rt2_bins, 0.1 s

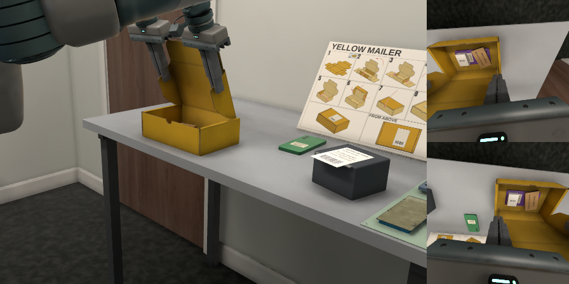R 654 -68 171, 36 -1 -93, 7 100 2, 2. L 654 142 170, 36 1 -93, -6 100 -2, 2. Base. Camera -205 -858 403, 70 65 -31, 69 -73 2

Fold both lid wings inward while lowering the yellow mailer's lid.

0 122 128 121 129 110 127 249 122 128 121 128 111 128 248 128 128 128
